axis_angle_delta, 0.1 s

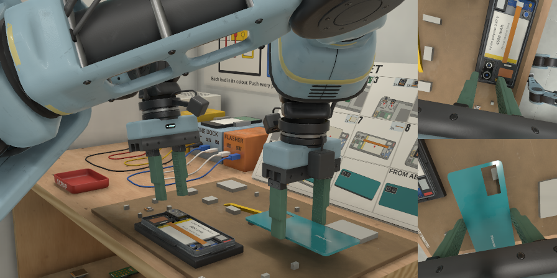R 509 -342 854, 0 1 -100, 98 -22 0, 73. L 466 -124 867, -5 -21 -98, -98 22 0, 30. Base. Camera -87 -682 1122, 74 64 -21, 65 -76 0

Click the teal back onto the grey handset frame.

right position: -2.1 4.3 0.3; rotation: 0.41 0.87 0.27 0.3; gripper: 6.3
left position: 0.2 1.1 0.9; rotation: -0.96 0.28 0.00 9.0
base: 0.0 0.0 0.0
